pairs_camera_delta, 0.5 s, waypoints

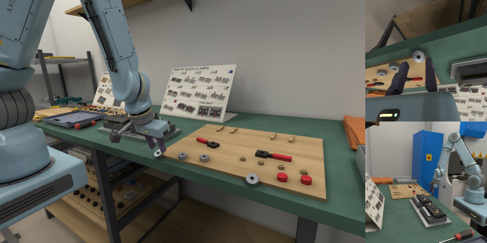R -91 72 584, 23 86 46, -77 -13 62, 37. Base. Camera 267, -6 -96 -28

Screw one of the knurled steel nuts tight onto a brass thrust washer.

position x=+1 y=+8 z=+2 rotation rx=+0.6 ry=-4.3 rz=-2.0 | base forward=+0 left=+0 turn_left=+0.0
